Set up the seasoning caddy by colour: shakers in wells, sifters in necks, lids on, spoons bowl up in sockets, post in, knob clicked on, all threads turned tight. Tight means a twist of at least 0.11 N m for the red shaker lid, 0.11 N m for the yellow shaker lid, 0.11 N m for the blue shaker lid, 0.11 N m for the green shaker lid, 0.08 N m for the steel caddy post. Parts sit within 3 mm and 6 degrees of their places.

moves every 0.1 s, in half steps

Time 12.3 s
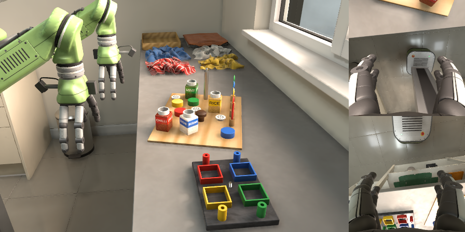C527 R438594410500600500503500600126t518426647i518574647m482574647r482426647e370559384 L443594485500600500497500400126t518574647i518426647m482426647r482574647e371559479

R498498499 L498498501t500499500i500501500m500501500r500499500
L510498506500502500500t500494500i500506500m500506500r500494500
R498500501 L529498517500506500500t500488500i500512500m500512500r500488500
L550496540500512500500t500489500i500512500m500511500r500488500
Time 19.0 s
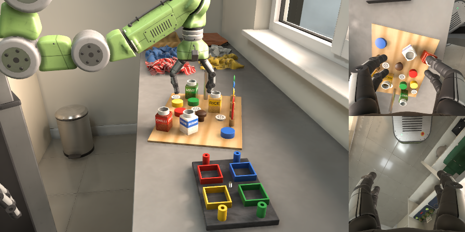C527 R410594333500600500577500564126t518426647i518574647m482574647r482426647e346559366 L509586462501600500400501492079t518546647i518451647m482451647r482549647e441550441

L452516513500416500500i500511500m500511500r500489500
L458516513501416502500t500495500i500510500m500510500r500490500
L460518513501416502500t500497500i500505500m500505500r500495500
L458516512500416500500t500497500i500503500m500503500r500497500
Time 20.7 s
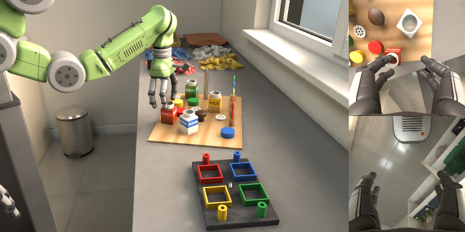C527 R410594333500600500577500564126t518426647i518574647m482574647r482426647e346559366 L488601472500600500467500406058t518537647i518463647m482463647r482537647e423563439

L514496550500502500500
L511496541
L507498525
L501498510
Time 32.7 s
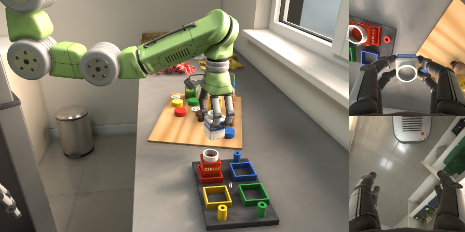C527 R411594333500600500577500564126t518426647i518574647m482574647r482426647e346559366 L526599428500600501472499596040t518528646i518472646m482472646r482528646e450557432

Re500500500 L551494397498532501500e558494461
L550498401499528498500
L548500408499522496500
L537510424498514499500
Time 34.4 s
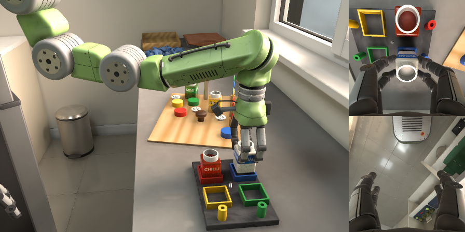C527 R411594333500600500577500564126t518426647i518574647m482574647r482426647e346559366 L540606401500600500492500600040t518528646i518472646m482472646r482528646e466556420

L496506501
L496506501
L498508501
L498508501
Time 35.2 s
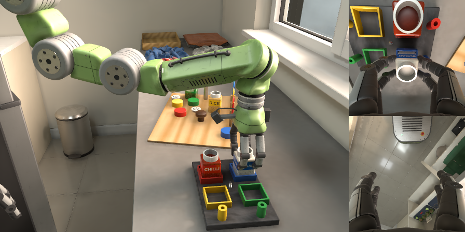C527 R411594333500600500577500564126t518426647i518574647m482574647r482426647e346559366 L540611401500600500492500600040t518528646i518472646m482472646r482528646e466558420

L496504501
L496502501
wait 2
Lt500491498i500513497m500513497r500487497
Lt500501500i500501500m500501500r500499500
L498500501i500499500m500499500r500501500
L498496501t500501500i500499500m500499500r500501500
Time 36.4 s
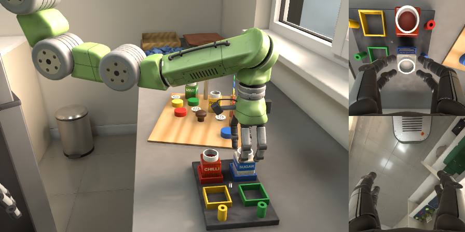C527 R411594333500600500577500564126t518426647i518574647m482574647r482426647e346559366 L540603401500600500493500600047t518531646i518468647m482468646r482531646e466554420

L486446541500506500500t500505501m500495501
L478464572500506500500
L473478600501508502500t500501500
L468488619501512502500t500501500
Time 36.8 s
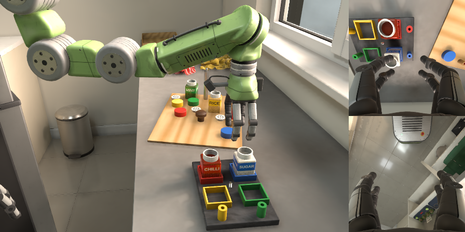C527 R410594333500600500577500564126t518426647i518574647m482574647r482426647e346559366 L537595415501600500498500600057t518536647i518463647m482464647r482536646e462552426

L466494625500514500500
L466496625500514500500e471502547
L474498625502514501500e483496544
L483500627502514501500e496492545
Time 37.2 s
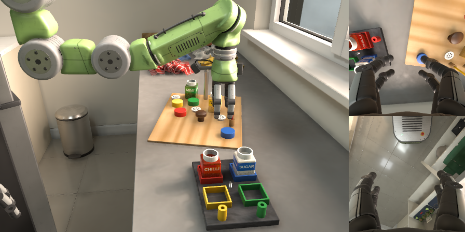C527 R410594333500600500577500564126t518426647i518574647m482574647r482426647e346558366 L530594443501600499508501600057t518537647i518463647m482463647r482536646e456553437

L491500629501514502500e507496548
L500498629502514499500r500501500e518494551
L508498628502514499500e527496555
L512498629502514499500
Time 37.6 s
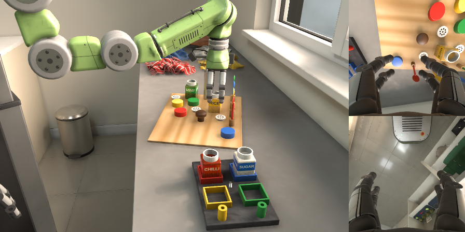C527 R411594333500600500577500564126t518426647i518574647m482574647r482426647e346559366 L530595470500600499519501598057t518537647i518463647m482463647r482536646e460552448

L513500625502512499500
L513504617501508498500
L512512598501504498500
L510516574
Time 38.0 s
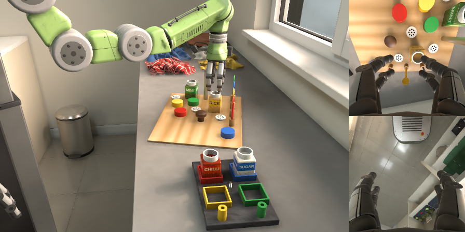C527 R411594333500600500577500564126t518426647i518574647m482574647r482426647e346559366 L533596495500600499525501597057t518537647i518463647m482463647r482537646e467550461

L505520542
L501520518
L499512502
L499504498502502499500
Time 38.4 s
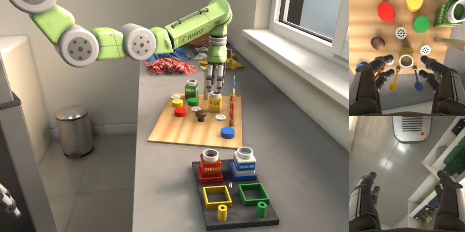C527 R410594333500600500577500564126t518426647i518574647m482574647r482426647e346559366 L534600502500600499525501597057t518537647i518463647m482463647r482537646e468551464

hold
hold
L498518499499498498500
L496540499499496498500
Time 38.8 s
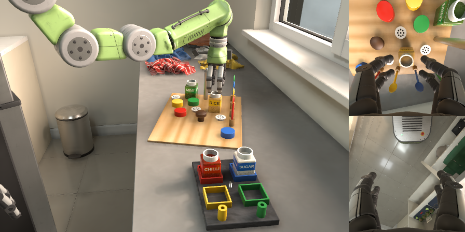C527 R410594333500600500577500564126t518426647i518574647m482574647r482426647e346559366 L535602501500600500526500597057t518537647i518463647m482463647r482537646e468552464

L496550499
L498544501t500497500i500503500m500503500r500498501
L498534501t500495500i500505500m500505500r500495501
L498522501t500495500m500505500r500495500
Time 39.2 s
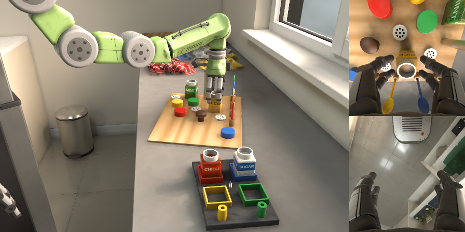C527 R411594333500600500577500564126t518426647i518574647m482574647r482426647e346559366 L534612501500600500525500597053t518535647i518465647m482465647r482535647e467556464

Lt500495500i500505500m500505500r500495500
Lt500495500i500505500m500505500r500495500
Lt500495500i500505500m500506500r500495500
Lt500495500i500501500m500506500r500495500
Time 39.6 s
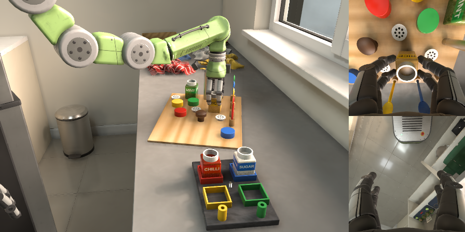C527 R410594333500600500577500564126t518426647i518574647m482574647r482426647e346559366 L534614501500600500525500597043t518529647i518470647m482470647r482530647e467557464

Lt500496499i500506499m500506499r500494499
Lt500490497i500516496m500516495r500484496
L498496499t500484495i500526492m500525491r500476492
L495478491t500482494i500526491m500526490r500474491
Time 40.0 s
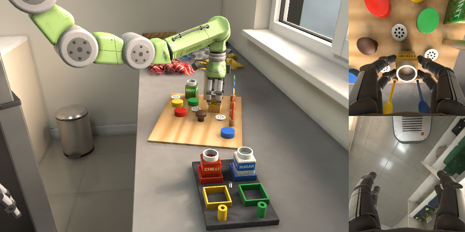C527 R411594333500600500577500564126t518426647i518574647m482574647r482426647e346559366 L535614501500600500525500597040t518528647i518471647m482472647r482529647e467557464

L494454479m500525491
L493426458500508500500
L489410437501518502500
L487410414501526502500
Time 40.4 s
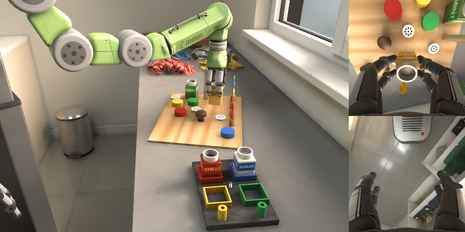C527 R411594333500600500577500564126t518426647i518574647m482574647r482426647e346559366 L534600493501600500531500595040t518528646i518472646m482472646r482528647e465553459

L486422396500530500500
L485444384498534501500
L483464376499536502500
L481480370499538502500
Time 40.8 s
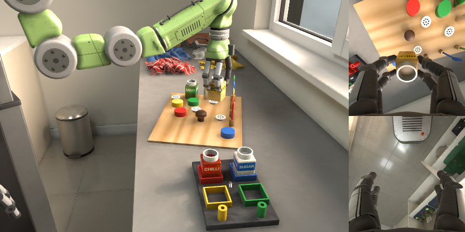C527 R410594333500600500577500564126t518426647i518574647m482574647r482426647e346559366 L531587469501600501553499585040t518528646i518472646m482472646r482528647e460549447

L481488368499540502500
L481494368499542502500
L481496368499542502500e476484451
L483498368498542501500e481486453
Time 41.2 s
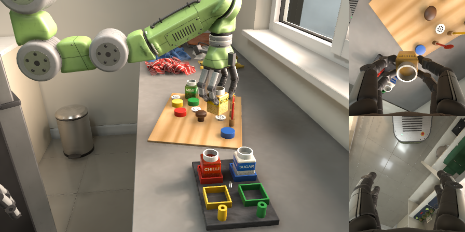C527 R410594333500600500577500564126t518426647i518574647m482574647r482426647e346559366 L528586440500600501576499565040t518528646i518472646m482472646r482528647e454548436

L483500368498540501500e487496454
L481500368498540501500e494502454
L481498370498540501500e500498454
L481498368498538501500e502492454
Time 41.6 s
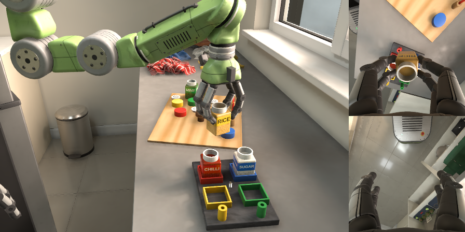C527 R410594333500600500577500564126t518426647i518574647m482574647r482426647e346559366 L524586412500600501592499540040t518528646i518472646m482472646r482528647e452548426

L481498370498536501500
L483500376498530501500
L484508388498526501500
Re502502499 L488524416498520499500e503504466
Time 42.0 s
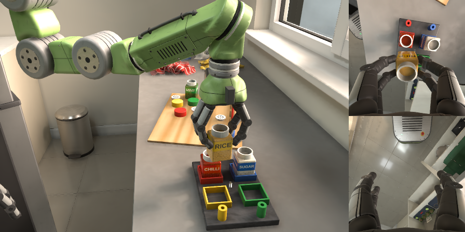C527 R410594333500600500577500564126t518426647i518574647m482574647r482426647e346559366 L521587385500600501598500517040t518528646i518472646m482472646r482528647e454546415

L490542447498516499500
L494556477498510501500
L496564495500506500500
L499554502
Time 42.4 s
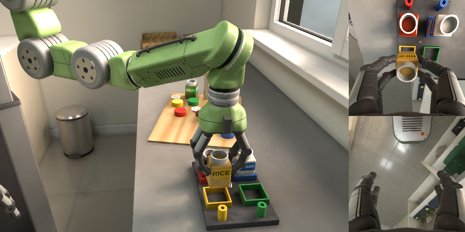C527 R410594333500600500577500564126t518426647i518574647m482574647r482426647e346559366 L520599377499600501600500509040t518528646i518472646m482472646r482528647e454552412

L499536502
L498514501498500499500
hold
hold
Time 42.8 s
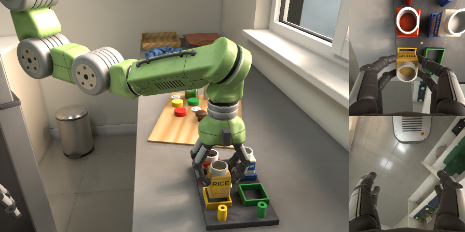C527 R411594333500600500577500564126t518426647i518574647m482574647r482426647e346559366 L521604377500600500600500508040t518528646i518472646m482472646r482528647e453555413

hold
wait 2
L496500501
L496502501500502500500
L496506501500504500500
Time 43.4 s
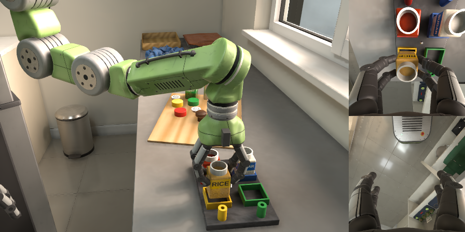C527 R410594333500600500577500564126t518426647i518574647m482574647r482426647e346559366 L520605378500600500600500508040t518528646i518472646m482472646r482528647e453555413

L496506501
L496508501
L498508501
L498508501
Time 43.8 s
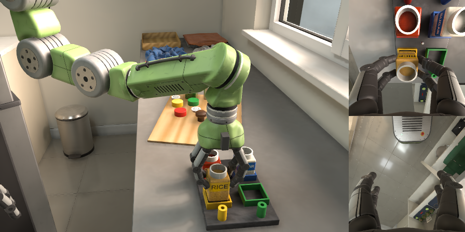C527 R410594333500600500577500564126t518426647i518574647m482574647r482426647e346559366 L520607378500600500600500506040t518528646i518472646m482472646r482528647e453556413

L498506501
L496506501
L496506501
L498508501
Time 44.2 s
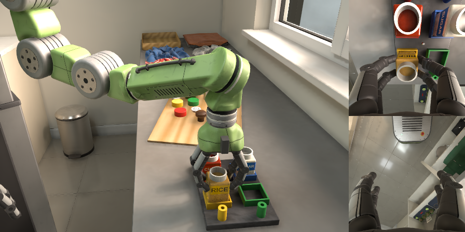C527 R410594333500600500577500564126t518426647i518574647m482574647r482426647e346559366 L520609378500600500600500506040t518528646i518472646m482472646r482528647e452557413

L498508501
L498506501
L496506501
L496504501
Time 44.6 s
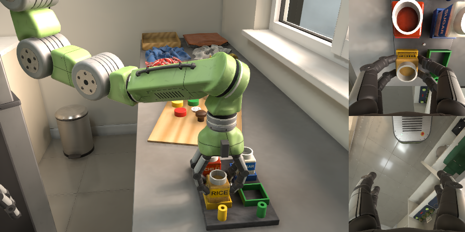C527 R410594333500600500577500564126t518426647i518574647m482574647r482426647e346559366 L520611378500600500600500506040t518528646i518472646m482472646r482528647e452558413

L496502501
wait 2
Lt500487496i500519495m500519495r500480494
L498500501t500496499i500507499m500506499r500493499
Lt500501500i500499500m500499500r500501500
L498496501t500501500i500499500m500499500r500501500
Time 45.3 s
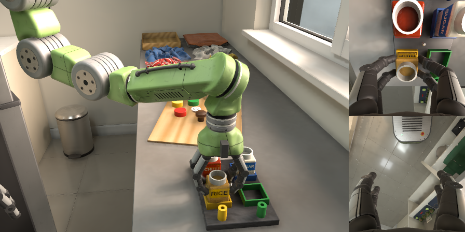C527 R410594333500600500577500564126t518426647i518574647m482574647r482426647e346559366 L520611378500600500600500506043t518529647i518470647m482471647r482530647e452558413

L498478509t500502500i500499500m500499500r500502500
L497456519t500500499r500500499
L496434547t500503500i500497500m500497500r500503500
L493422574500498500500t500506500i500493500m500492500r500506500
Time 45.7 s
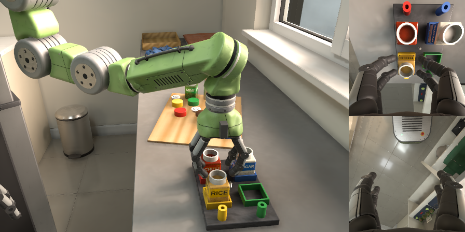C527 R411594333500600500577500564126t518426647i518574647m482574647r482426647e346559366 L520601384500600499600500507047t518532646i518468647m482469647r482532646e451555415

L494424599500492500500i500494500m500493500
L494434614502484499500t500504500m500496500
L494452622502476501500e489486542
L493468626501470502500e491496542
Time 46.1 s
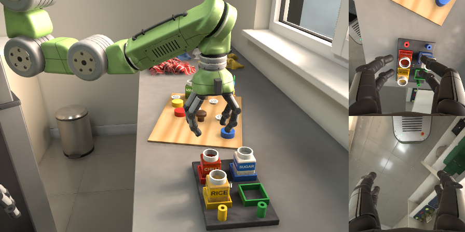C527 R410594333500600500577500564126t518426647i518574647m482574647r482426647e346559366 L519589409501600499598499520057t518536646i518463647m482463647r482536647e447550424

L494482630501466502500e493502541
L494488632502462501500
L493494633502458501500
L493496633502458499500
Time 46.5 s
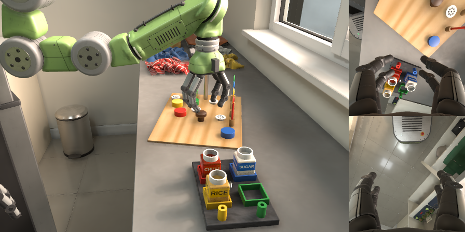C527 R410594333500600500577500564126t518426647i518574647m482574647r482426647e346559366 L518587437500600499588500547057t518537646i518463647m482463647r482537647e445550434

L493500633502456499500
L493498633502456499500
L493498633502456499500
L493498633502456499500
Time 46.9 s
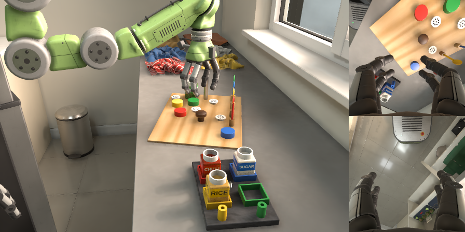C527 R410594333500600500577500564126t518426647i518574647m482574647r482426647e346559366 L517587466500600499568500573057t518537646i518463647m482463647r482537647e447549443

L492498631502458499500
L492498631502460499500
L493498633502462499500
L494500632502464499500e526482564
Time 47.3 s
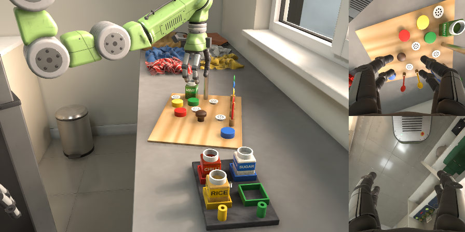C527 R410594333500600500577500564126t518426647i518574647m482574647r482426647e346559366 L516587494500600499544501590057t518537646i518463647m482463647r482537647e451547455

L493506633502468499500
L494510630502472499500
L494520624502482499500
L494530616
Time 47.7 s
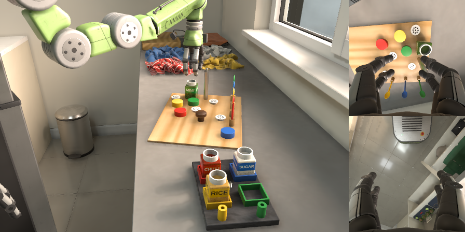C527 R410594333500600500577500564126t518426647i518574647m482574647r482426647e346559366 L514591521499600498528502596057t518537646i518463647m482463647r482537647e457543471

L495538595
L496540568503500497500
L497536536
L499528513
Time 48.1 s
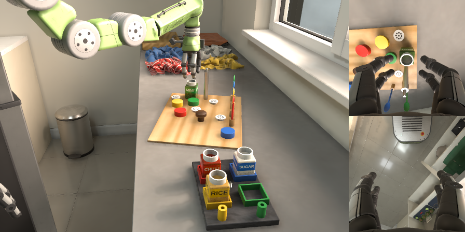C527 R410594333500600500577500564126t518426647i518574647m482574647r482426647e346559366 L514599534500600499528501596057t518537646i518463647m482463647r482537647e460544480

L500516500
hold
hold
hold
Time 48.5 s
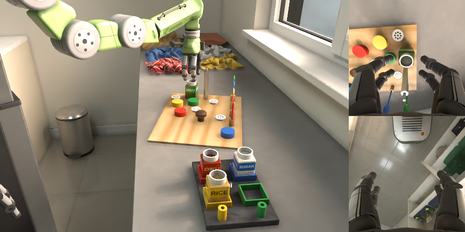C527 R410594333500600500577500564126t518426647i518574647m482574647r482426647e346559366 L514601534500600500528500596057t518537646i518463647m482463647r482537647e460546480

L498520499
L498540499
L498548499
L498544499t500497500i500503500m500503500r500497500
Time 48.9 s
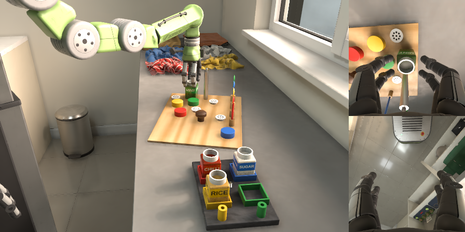C527 R410594333500600500577500564126t518426647i518574647m482574647r482426647e346559366 L514609534500600500528500596057t518537646i518463647m482463647r482537647e459549480

L498536499t500495500i500505500m500505500r500495500
L498522499i500505500m500505500r500495500
L498508499t500495500i500505500m500505500r500495500
L498502499t500495500i500505500m500505500r500495500
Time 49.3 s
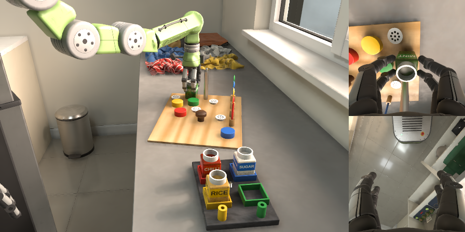C527 R410594333500600500577500564126t518426647i518574647m482574647r482426647e346559366 L514614534500600500528500596046t518531646i518469647m482469647r482531647e459551479

Li500505500m500506500r500495500
Lt500501500i500501500m500502500r500495500
Lt500496499i500506498m500506498r500494498
Lt500489497i500516495m500516495r500484495
